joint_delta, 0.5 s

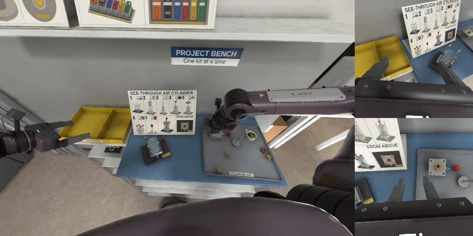R joints 113 61 -124 131 -63 -30 -18, 463 -243 208, 51 -8 -86, -14 -99 0, 40. L joints 87 105 -92 121 -34 20 -107, 477 331 309, 61 -54 -57, -67 -75 0, 110. Torso joints 846. Base. Camera 131 -14 703, 64 -12 -76, -19 -98 0

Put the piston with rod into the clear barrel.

R494795518506527452270500 L500499500499499500500500 B500500500
